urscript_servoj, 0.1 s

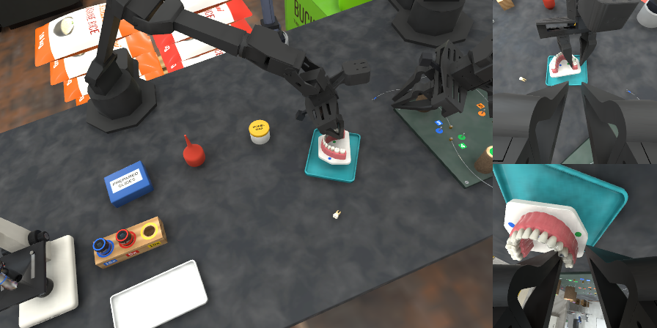R joints 57 39 69 3 43 -26, 390 55 57, 23 43 -87, -97 19 -16, 26. L joints 26 29 68 40 87 79, 443 141 171, -31 -56 -77, -84 54 -5, 16. Camera 824 -175 663, -56 1 -83, 22 97 -13
servoj([0.9970, 0.6765, 1.1991, 0.0566, 0.7555, -0.4473]) # right
rq_move(154) # right
servoj([0.4502, 0.5040, 1.1801, 0.6918, 1.5201, 1.3742]) # left
rq_move(195) # left

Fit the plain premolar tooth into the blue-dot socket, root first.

servoj([0.9983, 0.6807, 1.2084, 0.0526, 0.7396, -0.4314]) # right
rq_move(193) # right
servoj([0.4497, 0.5036, 1.1815, 0.6918, 1.5210, 1.3736]) # left
